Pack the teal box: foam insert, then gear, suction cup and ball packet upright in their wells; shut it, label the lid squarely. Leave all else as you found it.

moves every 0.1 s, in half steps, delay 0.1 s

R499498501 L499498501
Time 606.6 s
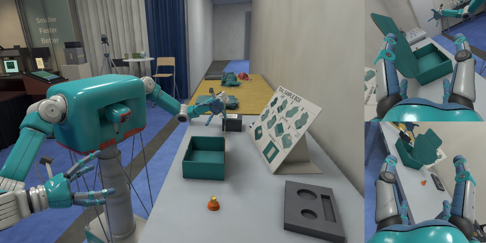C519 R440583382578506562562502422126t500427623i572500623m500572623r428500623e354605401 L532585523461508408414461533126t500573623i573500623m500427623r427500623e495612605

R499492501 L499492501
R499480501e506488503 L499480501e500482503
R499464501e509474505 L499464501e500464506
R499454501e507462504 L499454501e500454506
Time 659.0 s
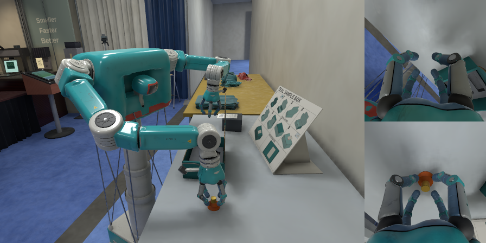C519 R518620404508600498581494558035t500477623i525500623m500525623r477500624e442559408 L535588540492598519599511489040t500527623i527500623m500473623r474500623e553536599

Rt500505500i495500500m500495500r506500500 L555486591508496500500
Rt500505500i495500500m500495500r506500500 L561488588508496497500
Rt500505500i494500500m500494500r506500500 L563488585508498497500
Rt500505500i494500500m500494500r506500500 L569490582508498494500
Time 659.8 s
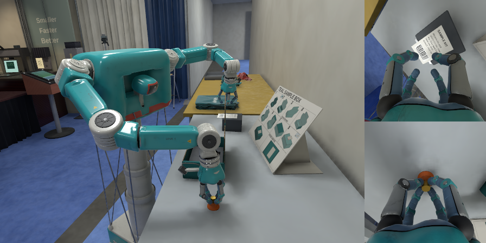C519 R518620404508600498581494558015t500487624i516500624m500515624r487500624e442559408 L564586573499596528600502494040t500527623i527500623m500473623r474500623e540519625

Rt500504497i492500496m500493496r507500496 L588500558502496480500
Rt500509495i486500492m500488492r514500491 L590502553500496479500
Rt500513494i481500490m500484490r518500489 L593504547500496476500
Rt500512494i482500490 L597508540500496473500
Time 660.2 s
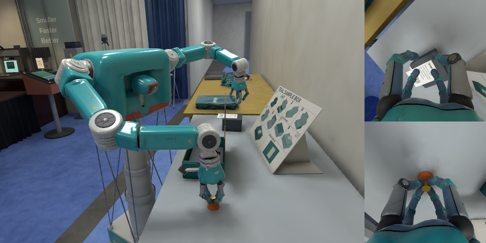C519 R518620404508600498581494558012t500488623i515500623m500513623r489500623e442559408 L585586585513595529599487497040t500527623i527500623m500473623r474500623e538517627

Rt500511494 L598512532497496470500
L600514524497494468500
Rr516500491 L601516517494494465500
Rt500507496i487500494m500489495r512500494 L601522508493494461500
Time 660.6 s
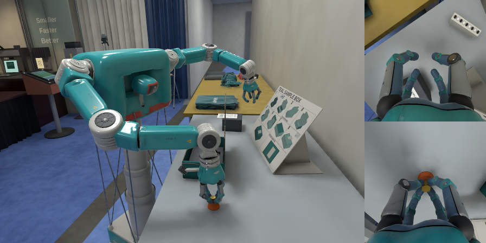C519 R518620404508600498581494558012t500488623i515500623m500513623r489500623e442559408 L608590591534590528593464502040t500527623i527500623m500473623r474500623e540522625

L599524501492492458500
L597528491491492457500
L598532484488492454500
L598536476487492452500
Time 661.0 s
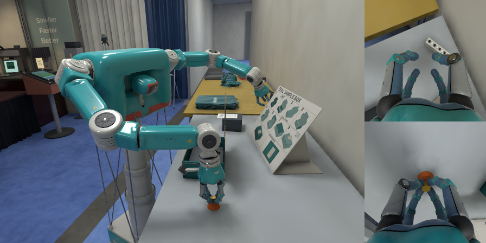C519 R518620404508600498581494558013t500487623i515500623m500514623r489500623e442559408 L634597589562575525574434513040t500527623i527500623m500473623r474500623e544533619

L586536471485492454500
L550520478490494469500
L515504489
hold
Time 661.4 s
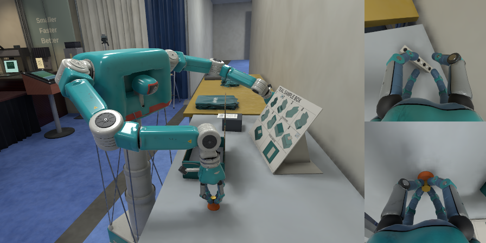C519 R518620404508600498581494558013t500487623i515500623m500514623r489500623e442559408 L644601586573564523562424519040t500527623i527500623m500473623r474500623e547542611

hold
hold
hold
hold
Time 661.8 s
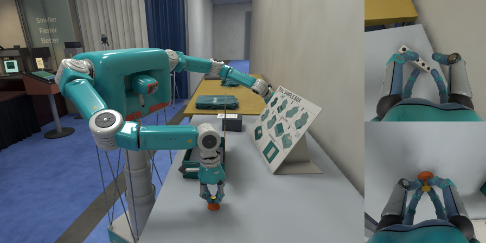C519 R518620404508600498581494558013t500487623i515500623m500514623r489500623e442559408 L644601585573564523561423519040t500527623i527500623m500473623r474500623e547543611

hold
hold
R499476501
R497452500
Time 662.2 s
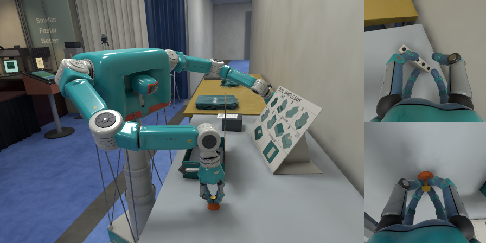C519 R518617404508600498581494558013t500487623i515500623m500514623r489500623e442558407 L644601585573564523561423519040t500527623i527500623m500473623r474500623e547543611

R487432491
R471422487
R450418495
R437422513500502500500t500508496i485499492m500488494r513499493
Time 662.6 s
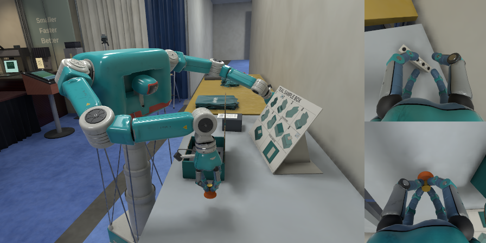C519 R512603402508600498581494558013t500488623i515500623m500514623r489500623e435553400 L644601585573564523561423519040t500527623i527500623m500473623r474500623e547543611

R445434548
R465448582t500509496i484499492m500486493r514499493
R488464602t500510495i482499490m500485492r516499491
R502476610i482499490m500484492r517499491
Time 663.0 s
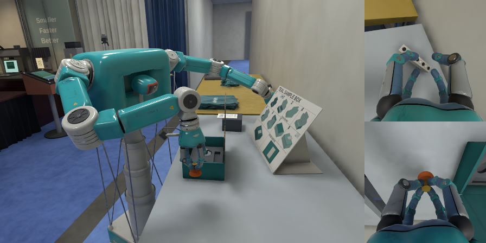C519 R504591421508600498582494557012t500488623i515500623m500514623r489500623e432553398 L644601585573564523561423519040t500527623i527500623m500473623r474500623e547543611

R511486610500500500500t500509496i484499492m501486493r514499493e546494523
R519494610t500507496i486499493m501489494r511499494e552484526
R526502608501502499500i486499493r511499494e557496539
R530506606i486499493m501489494r512499494
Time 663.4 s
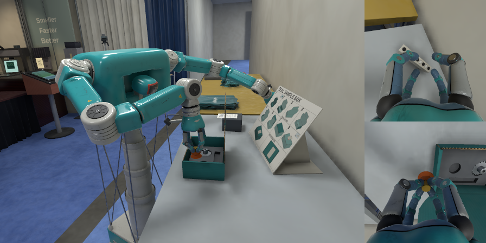C519 R509591445509600498582494557013t500488623i515500623m500514623r489500623e443552405 L644601585573564523561423519040t500527623i527500623m500473623r474500623e547543611

R536512603i486499493r512499494
R538520595
R524538563
R511554526500500500500
